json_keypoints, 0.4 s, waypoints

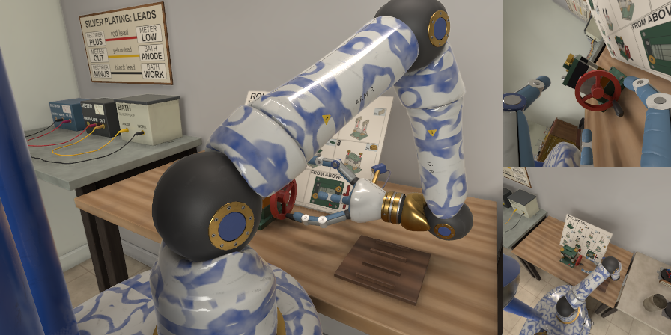R 435 48 95, 0 100 -1, -1 -1 -100, 120, tips 0 -68 147, 59 34 147, -59 34 147. Base. Camera -165 -216 383, 77 54 -33, 56 -83 -4
{"arm": {"points": [434.3, -71.9, 96.4, 435.2, 48.8, 165.5, 434.0, 47.4, 25.0], "thumb": [0.0, -68.3, 147.0], "index": [58.8, 34.5, 146.9], "middle": [-59.3, 33.9, 146.8]}, "base": [0.0, 0.0, 0.000]}

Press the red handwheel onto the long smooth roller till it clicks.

{"arm": {"points": [434.1, -85.4, 116.0, 434.7, 35.0, 185.5, 433.4, 34.1, 45.0], "thumb": [0.0, -69.1, 147.0], "index": [58.5, 34.4, 147.0], "middle": [-59.4, 34.0, 146.8]}}
